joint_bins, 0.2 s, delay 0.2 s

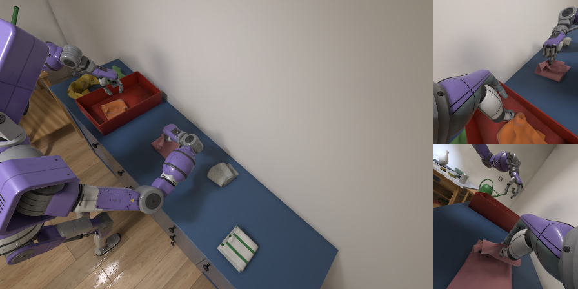R joints 74 34 -37 68 107 -78 -75, 556 -122 75, 2 41 -91, 4 91 41, 0, tips 15 36 125, 17 51 125, 7 45 63, -10 44 56. L joints 93 68 -61 119 75 -57 29, 504 186 183, 1 -20 -98, -91 41 -9, 18, tips 15 -24 125, 15 -70 125, 7 -43 74, -10 -40 66. Torso joints 420. Base. Camera 180 -614 1000, 49 26 -83, 67 -73 16

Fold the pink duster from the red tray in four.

133 126 124 134 121 129 140 0 128 128 128 128 128 128 128 128 128 128 128 128 128 128 128 128 128 128 128 46 128 128 128 128 128 128 128 128 128 128 128 128 128 128 128 128
